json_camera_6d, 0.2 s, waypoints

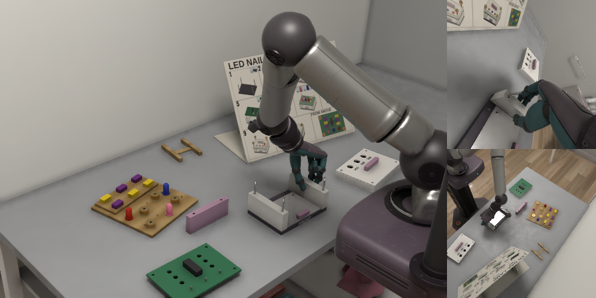R 219 89 1553, 13 94 30, 75 -30 59, 23, tips 14 28 124, 24 66 125, 6 66 125, -10 42 58, -22 41 52. Base. Camera 891, 3 -87 -49
{"arm": {"position": [0.219, 0.089, 1.553], "rotation": [-0.642, -0.151, 0.751, 0.755, -0.295, 0.586], "gripper": 0.023, "thumb": [0.014, 0.028, 0.124], "index": [0.024, 0.066, 0.125], "middle": [0.006, 0.066, 0.125], "ring": [-0.010, 0.042, 0.058], "little": [-0.022, 0.041, 0.052]}, "base": [0.000, 0.000, 0.000]}

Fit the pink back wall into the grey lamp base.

{"arm": {"position": [0.221, 0.069, 1.541], "rotation": [-0.648, -0.147, 0.747, 0.749, -0.299, 0.591], "gripper": 0.026, "thumb": [0.014, 0.026, 0.124], "index": [0.024, 0.067, 0.125], "middle": [0.006, 0.066, 0.125], "ring": [-0.010, 0.042, 0.058], "little": [-0.022, 0.041, 0.052]}, "base": [0.000, 0.000, 0.000]}
